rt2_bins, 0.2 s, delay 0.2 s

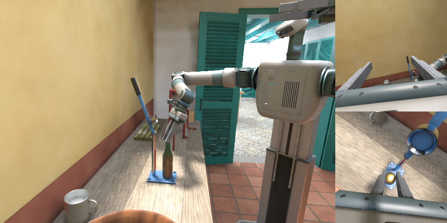R 540 -390 245, 43 -13 -89, -29 -96 0, 31. L 453 83 811, 60 -80 -8, -80 -60 1, 128. Camera 1174 420 640, -60 -76 -23, -79 62 2

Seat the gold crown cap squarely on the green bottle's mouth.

0 128 128 125 127 128 128 214 128 128 128 128 128 128 0
